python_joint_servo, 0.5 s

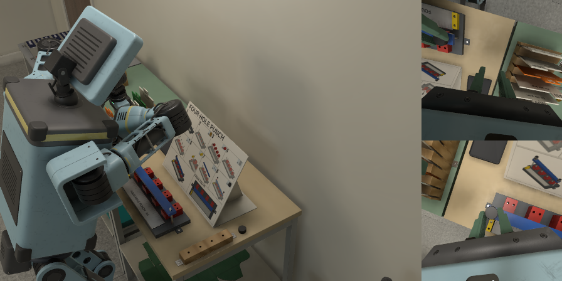R joints 117 -16 -112 111 59 -70 -75, 298 157 125, 38 24 -89, 53 -85 0, 26. L joints 125 72 -113 137 87 -80 64, 335 297 180, 1 -1 -100, 1 100 -1, 30. Torso joints 457. Base. Camera -164 -1276 1280, 40 69 -60, 85 -52 -4
right.servo_j([2.036, -0.271, -1.955, 1.938, 1.025, -1.223, -1.306])
right.gripper.move(0.026)
left.servo_j([2.187, 1.251, -1.965, 2.390, 1.512, -1.403, 1.121])
left.gripper.move(0.030)
torso.move(0.457)
base.move(0.000, 0.000, 0.000)

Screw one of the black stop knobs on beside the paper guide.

right.servo_j([2.012, -0.272, -1.944, 1.932, 1.005, -1.254, -1.314])
right.gripper.move(0.000)
left.servo_j([2.192, 1.253, -1.961, 2.392, 1.516, -1.406, 1.121])
torso.move(0.456)
